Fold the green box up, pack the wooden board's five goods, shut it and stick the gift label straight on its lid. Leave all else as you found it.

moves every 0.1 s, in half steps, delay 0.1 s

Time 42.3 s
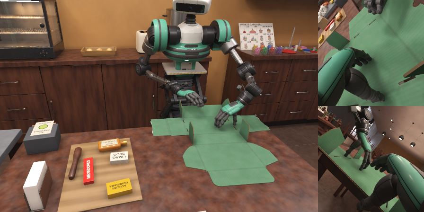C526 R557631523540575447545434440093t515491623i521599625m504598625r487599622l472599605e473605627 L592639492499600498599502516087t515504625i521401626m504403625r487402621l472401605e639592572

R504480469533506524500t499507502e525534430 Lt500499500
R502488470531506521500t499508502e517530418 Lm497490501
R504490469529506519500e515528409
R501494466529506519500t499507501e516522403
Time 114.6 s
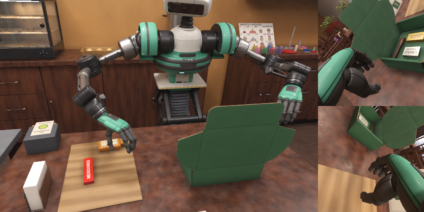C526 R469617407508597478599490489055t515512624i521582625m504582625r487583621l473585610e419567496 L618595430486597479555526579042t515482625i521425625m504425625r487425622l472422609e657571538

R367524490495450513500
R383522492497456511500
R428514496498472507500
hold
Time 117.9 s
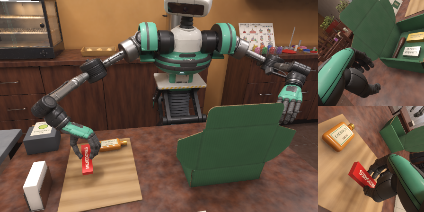C526 R437624405508597477595500532026t515528624i522570625m504568624r487564621l473566610e427568485 L618595430486597479555526579042t515482625i521425625m504425625r487425622l472422609e657571538

R626474511500502500500
R627474510500504500500
R626476508500504500500
R626476508500504500500e509506492
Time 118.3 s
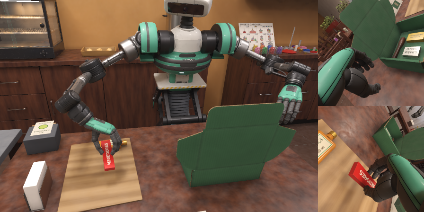C526 R459620407507597477595501530025t514528623i522569625m504568624r487564621l473566610e425570489 L618595430486597479555526579042t515482625i521425625m504425625r487425622l472422609e657571538

R626476508500504497500e516508485
R626474508500504497500t503513497i499488498m500496500
R626476511
R626476511500504500500
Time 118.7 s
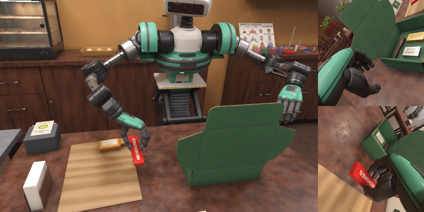C526 R484615409506597477596500527025t515528623i522569625m504568625r487564621l473566610e428572487 L618595430486597479555526579042t515482625i521425625m504425625r487425622l472422609e657571538

R624480509t502512497i499490497m500498499
R624484509499504499500t502510498i499492498
R627490512499504499500t501507498i499493498m500499499
R627494512499504499500t501506499
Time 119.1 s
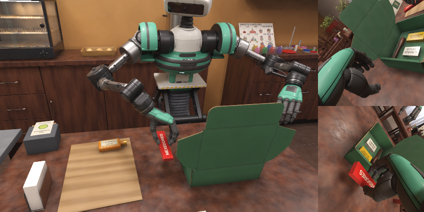C526 R507612411505597477597501525025t515528624i522569626m504567625r487564621l473566610e437576479 L618595430486597479555525579042t515482625i521425625m504425625r487425622l472422609e657571538

R627496512500504497500m501500500e565512461
R626498514t501508498i499492498
R626500514500504500500t502510498
R626500514t502511498i500491498m500499500r500499500l500498500
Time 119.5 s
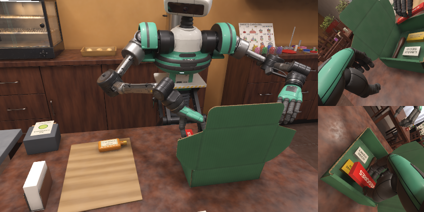C526 R536611414505597477598500522027t515526624i521569626m505567625r487564621l473566610e451579472 L618596430486597479555525579042t515482625i521425625m504425625r487425622l472422609e657571538

R626500514500504500500t502512497i500490498
R620504514499504499500t501512497m499498500
R596530511
R565562508499502499500t501511498i499491498
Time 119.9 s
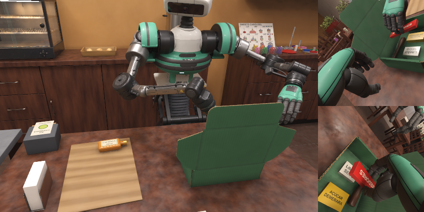C526 R562611417504597477598501519028t516526624i521570626m504568625r487563621l473564610e469580466 L618595430486597479555525579042t515482625i521425625m504425625r487425622l472422609e657571538

R530588502t501510498
R508594500
R497580500t501509498i500492498m501499499
R497556500t501507499i500494499m500499500
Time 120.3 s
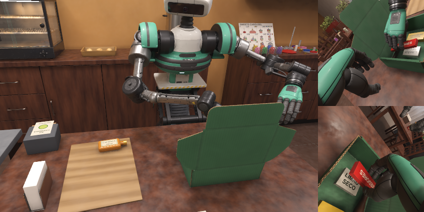C526 R571626418504597476598500519029t515525624i521570626m504568626r487563621l473564610e477585468 L618595430486597479555526579042t515482625i521425625m504425625r487425622l472422609e657571538

R497530500t500502500i500498500
R497514500t500498500i500503500m500500501r500501500l500501500
Rt500498500i500504501m500502501r500502500l500502500
Rt500498500i500505501m500504501r500503500l500503500
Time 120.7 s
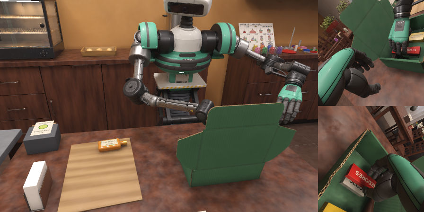C526 R571632418505597476598499519028t515524625i521568625m504567625r487563621l473564610e477587469 L618595430486597479555526579042t515482625i521425625m504425625r487425622l472422609e657571538

Rt500498500i500504500m500505501r500503500l500503500
Rt500495500i500505500m500510502r500507500l500507500
Rt500493499i500505499m500514502r500511500l500512500
Rt500495499i500503499m500514502r500510500l500511500
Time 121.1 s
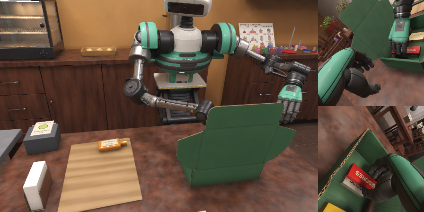C526 R571633418506597475598499519033t515522625i521573626m504567623r487566621l473567610e477588469 L618595430486597479555526579042t515482625i521425625m504425625r487425622l472422609e657571538

Rt500498500m500505501
Rm500499500
hold
Rm500497499e512516513
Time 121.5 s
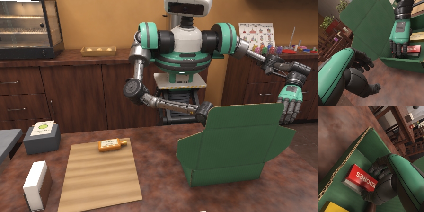C526 R571634417505597476598500519047t515516624i521577625m504580626r487577621l473579610e477588470 L618595430486597479555526579042t515482625i521425625m504425625r487425622l472422609e657571538

Re525532526
Re532540533
Re534538534
Re537534534
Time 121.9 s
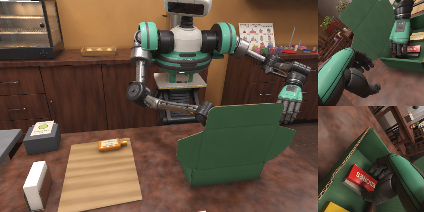C526 R571634418505597476598500519046t515517625i521577625m504577625r487577621l473579610e481593474 L618595430486597479555526579042t515482625i521425625m504425625r487425622l472422609e657571538

R499500501e534526531
R499502501e522514518
hold
hold
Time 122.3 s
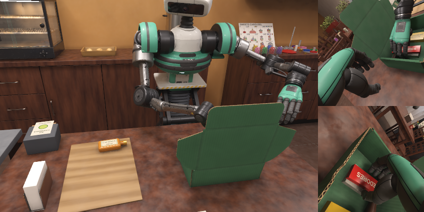C526 R571634418505597476598500519046t515517625i521577625m504577625r487577621l473579610e487598480 L618595430486597479555526579042t515482625i521425625m504425625r487425622l472422609e657571538

hold
R500470500e488486484
R500440500e474470467
R500408500e465452451
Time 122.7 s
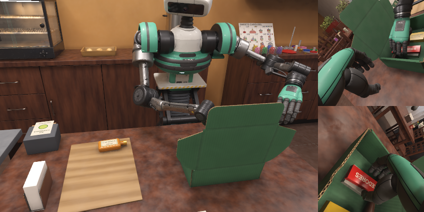C526 R571630417505597476598500519046t515517625i521577625m504577625r487577621l473579610e486598479 L618595430486597479555526579042t515482625i521425625m504425625r487425622l472422609e657571538

R491400503503504500500t500497500i500503501m500503501r500504500l500504499e465452454
R455412504503516500500
R415442509506528500500i500502500m500503500
R382472509507538499500t500495500i500504500m500505500r500505500l500505500
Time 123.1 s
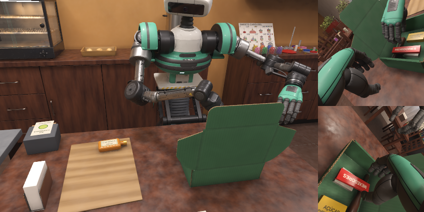C526 R565613418503597476599500511051t515514625i521580626m504579626r487580621l473582609e478590471 L618596430486597479555526579042t515482625i521425625m504425625r487425622l472422609e657571538

R368490512509544497500t500498500i500502500m500502500r500502500l500501500
R362500511510546499500t500493500i500507500m500506500r500506500l500506500
R364502513510546499500t500498500i500502500m500502500r500502500l500501500
R365502511508546500500t500493500i500507500m500507500r500507500l500503500
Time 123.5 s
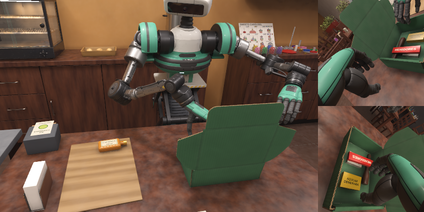C526 R539610420498598482598498481060t515510625i521585626m504584626r487585621l473588609e458593479 L618595430486597479555526579042t515482625i521425625m504425625r487425622l472422609e657571538

R364502513508546500500t500497500i500502500m500503500r500502500l500502500
R362506514510546499500t500492500i500507500m500507500r500507500l500504499
R362510520509548497500t500497500i500503500m500503500r500503500
R366516527507548496500t500493500i500506500m501506500r500507500l500506498
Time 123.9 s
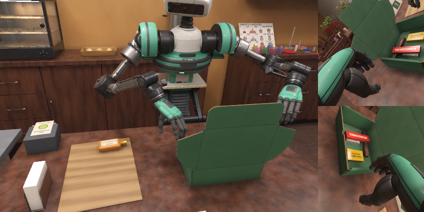C526 R514611423495599488589499454069t515505625i521589626m503589626r487589621l473591609e438591493 L618595430486597479555526579042t515482625i521425625m504425625r487425622l472422609e657571538

R369522533506546497500l499507498e426466605
R370528537506544497500e444474613
R370530540507544496500l499503499e468488618
R370532540507544496500e491504619
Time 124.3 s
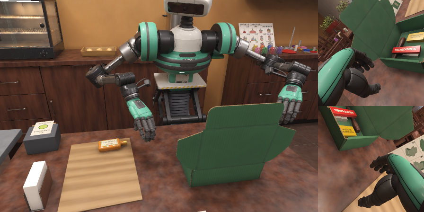C526 R484616430496600494567498425082t515498625i521595626m504595626r487596621l472595607e423585514 L618595430486597479555526579042t515482625i521425625m504425625r487425622l472422609e657571538

R367530540506546495500
R367532543506546497500
R376530540506544497500
R417520526504528499500
